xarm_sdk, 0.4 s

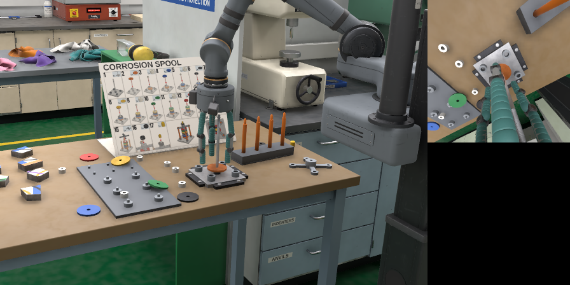R 439 295 866, 0 -1 -100, 19 -98 1, 64. Camera -833 996 1401, 83 -46 -32, -47 -88 3
arm.set_servo_cartesian([438.6, 295.1, 865.9, 179.7, 0.4, 11.0])
arm.set_gripper_position(426)

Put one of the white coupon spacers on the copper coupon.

arm.set_servo_cartesian([433.7, 327.1, 864.3, 179.9, 0.4, 27.9])
